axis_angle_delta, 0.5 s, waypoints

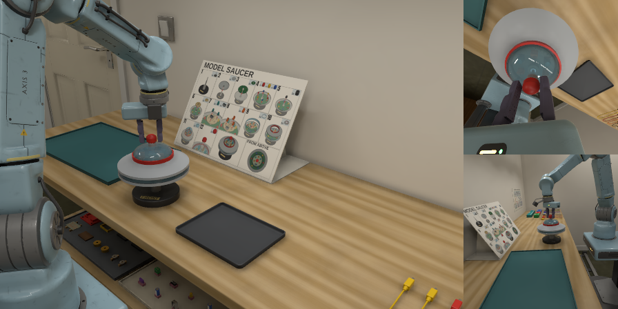R 456 130 167, 0 0 -100, 78 -63 0, 32. Base. Camera -133 -666 552, 67 62 -41, 68 -74 0

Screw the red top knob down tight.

position: 0.2 1.4 -0.1; rotation: 0.00 0.00 1.00 60.2
base: 0.0 0.0 0.0
